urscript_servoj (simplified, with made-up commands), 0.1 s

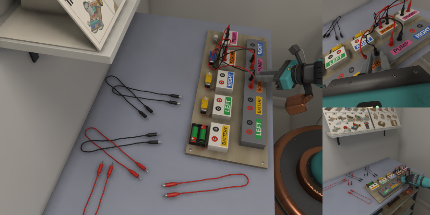R joints 16 -35 144 -46 24 -125, 427 -174 78, 66 -50 -56, -60 -80 0, 22. Camera 797 587 852, -1 -63 -78, -100 1 0
servoj([0.2814, -0.6193, 2.5066, -0.7994, 0.4252, -2.1820])
rq_move(205)

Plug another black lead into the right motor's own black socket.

servoj([0.1099, -0.5895, 2.3837, -0.8574, 0.7816, -1.9525])
